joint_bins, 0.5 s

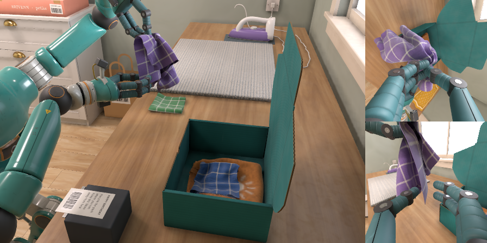R joints 114 51 -48 122 32 -52 150, 557 110 1021, 63 78 -6, 78 -63 -1, 25, tips 0 -21 145, 12 21 146, -12 21 147. L joints 155 77 -60 96 -83 95 37, 557 171 1129, 64 -26 -72, 67 -26 69, 0, tips 0 4 144, 12 -2 146, -12 -4 147. Torso joints 231. Base. Camera 848 -644 1382, -20 83 -53, 97 23 0

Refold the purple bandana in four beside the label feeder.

128 128 128 128 128 128 128 16 128 135 128 128 122 128 128 121 128 128 128 128 128 128 128 128 0 128 128 128 128 128 128 128 128 128 128 128 128 128
